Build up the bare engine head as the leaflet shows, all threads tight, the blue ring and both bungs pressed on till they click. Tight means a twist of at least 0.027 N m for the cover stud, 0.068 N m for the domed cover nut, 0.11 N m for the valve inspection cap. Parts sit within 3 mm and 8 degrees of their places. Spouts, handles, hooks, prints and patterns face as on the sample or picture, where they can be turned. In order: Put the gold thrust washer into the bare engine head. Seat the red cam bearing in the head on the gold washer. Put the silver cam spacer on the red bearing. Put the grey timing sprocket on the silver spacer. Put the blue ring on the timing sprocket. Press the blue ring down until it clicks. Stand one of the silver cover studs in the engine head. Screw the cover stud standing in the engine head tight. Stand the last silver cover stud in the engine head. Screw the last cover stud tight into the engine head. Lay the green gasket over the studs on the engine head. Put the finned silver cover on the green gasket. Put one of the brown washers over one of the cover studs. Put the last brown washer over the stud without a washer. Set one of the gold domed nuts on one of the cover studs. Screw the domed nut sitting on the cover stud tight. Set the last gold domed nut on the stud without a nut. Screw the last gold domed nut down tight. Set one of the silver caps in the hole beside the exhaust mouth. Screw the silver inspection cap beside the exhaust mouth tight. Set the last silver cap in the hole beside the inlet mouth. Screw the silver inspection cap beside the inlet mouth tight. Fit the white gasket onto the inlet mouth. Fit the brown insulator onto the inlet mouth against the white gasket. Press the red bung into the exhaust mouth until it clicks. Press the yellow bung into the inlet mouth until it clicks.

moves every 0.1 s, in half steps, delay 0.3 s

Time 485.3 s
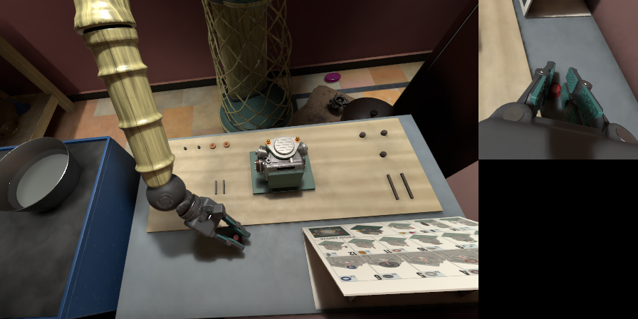C561 R483658279562571467454500411022e439526377

hold
hold
hold
R500500500500500500490
hold
R500498500
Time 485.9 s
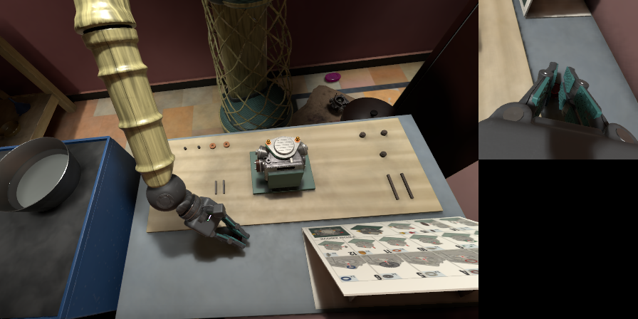C561 R483658279562571467454500411014e439526377

R501490502
R507474504499498504500
R516450509496498507500
R532436512487498515500
R550434509477496529500
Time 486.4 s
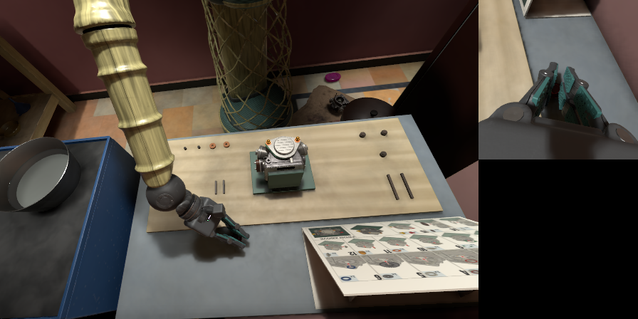C561 R483657279562571467454500411014e438525377

R560442503469494541500
R565450499467496549500
R569458500466496552500
R573460501467498555500
R579456503468500557500e553484505
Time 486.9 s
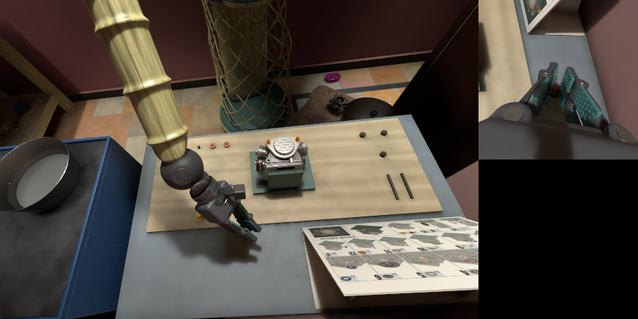C561 R493643280549576457459477412014e443508381

R588456505472502558500e589488503
R598460513477506558500e600504501
R605466525483510557500e597528496
R604476537492514556500e611538500
R602488551501518552500e636534513
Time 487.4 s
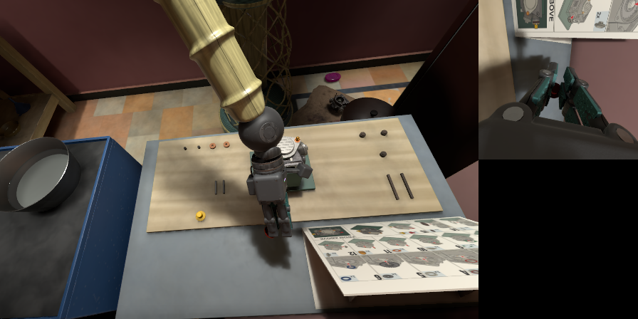C561 R513631281510576435484437424014e455501383

R598500571511520547500
R588512589519522541500
R566526599527522535500
R544542605535524531500
R520554602538524526500
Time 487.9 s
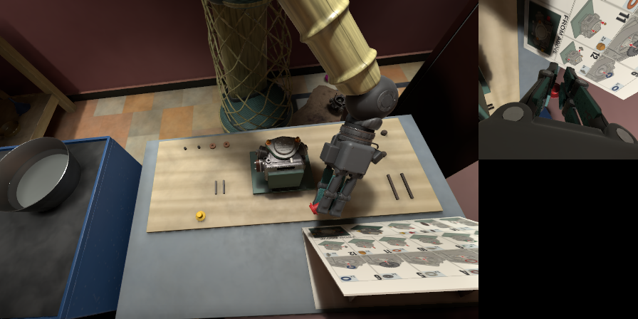C561 R540625292465567434509433427014e486508385

R495560594541522523500
R478552573536516519500
R472540544525512514500
R477524520515508506500
hold
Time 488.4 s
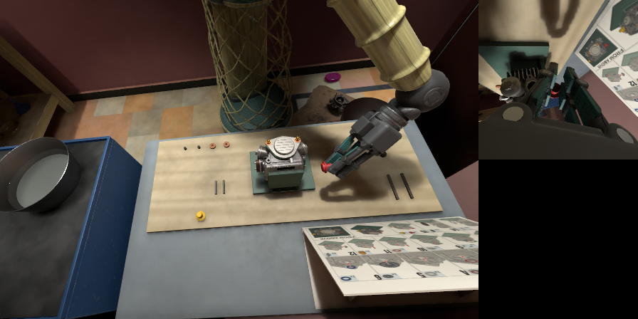C561 R549636319436569466508461408014e505522388

hold
hold
hold
R500502500
hold
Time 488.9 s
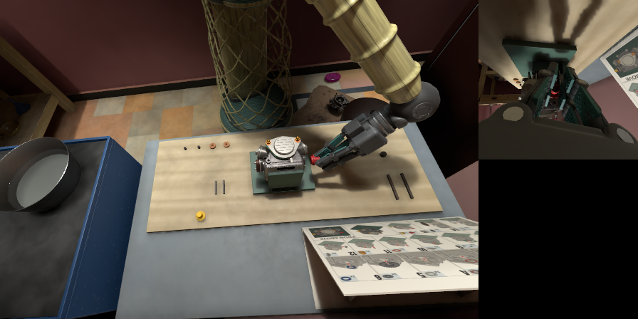C561 R545641325430568478505474404014e504527387

R498502499
hold
hold
hold
R498498501
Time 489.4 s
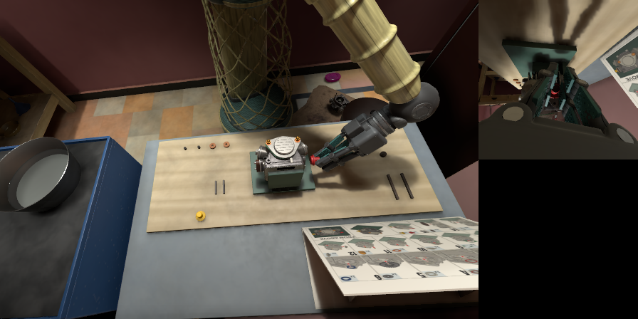C561 R545641325430568478505474404014e504528387

R492498500
R485498500
R482500499502500501500
R482500499
R484498499
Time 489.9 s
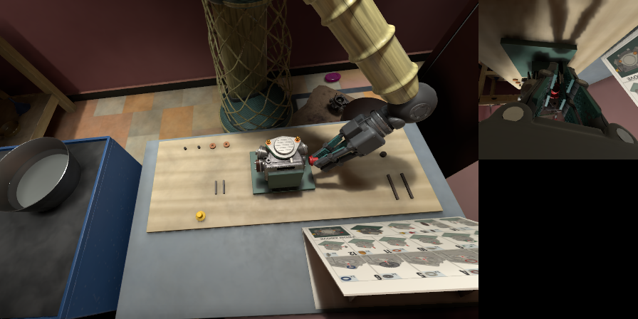C561 R544641325430568478505474404014e504527386

R485498500
R489498501
hold
hold
R494500500
